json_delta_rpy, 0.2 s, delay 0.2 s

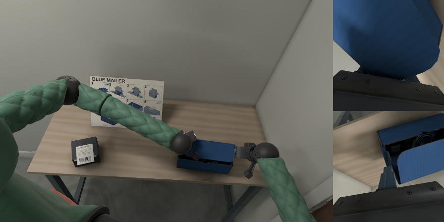R 701 -432 1011, 44 30 -85, -31 93 17, 0. L 700 -185 985, 66 1 -75, -55 69 -47, 63. Base. Camera 65 -263 1882, 64 19 -75, 35 -93 7

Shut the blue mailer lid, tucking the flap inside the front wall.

{"right": {"position": {"x": -18.8, "y": 13.2, "z": 11.0}, "rotation": {"roll": -2.4, "pitch": 0.8, "yaw": -1.4}}, "left": {"position": {"x": 3.4, "y": 0.4, "z": 3.6}, "rotation": {"roll": 8.9, "pitch": -1.0, "yaw": -8.2}}}
